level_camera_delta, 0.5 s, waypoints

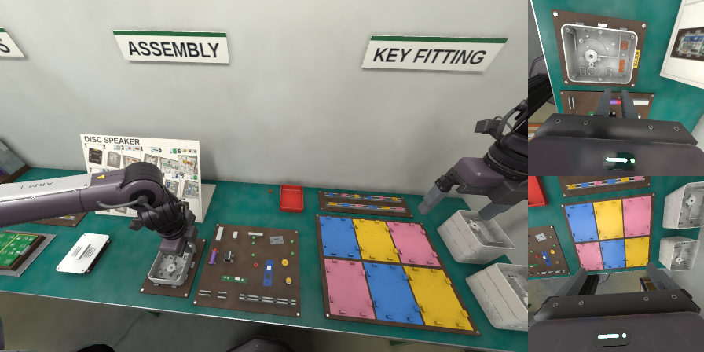R 393 340 237, 0 100 0, 99 0 -11, 110. L -220 565 270, 1 99 11, 10 -11 99, 18. Base. Camera 645, 0 71 70, 100 0 0

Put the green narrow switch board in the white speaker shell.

R502501500500500500500 L643530430488502501500 B500500500
